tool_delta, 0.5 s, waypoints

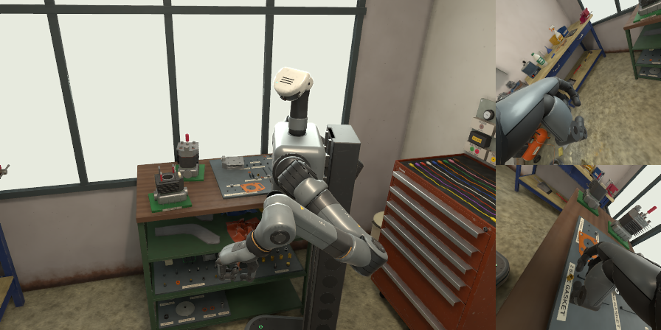R 182 921 1708, 1 100 1, -100 1 -2, 9, tips 18 29 108, 25 64 109, 6 44 75, -13 40 67. L -19 672 739, 0 100 0, 97 0 -25, 10, tips 18 -28 107, 26 -65 109, 6 -44 75, -13 -40 67. Camera 957, 1 43 90, 100 -2 0

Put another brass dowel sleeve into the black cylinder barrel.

R505505522500500501501t500500500i500500501m500500501r500500500 L500500500500500500501t500500500i500500500m500500500r500500500
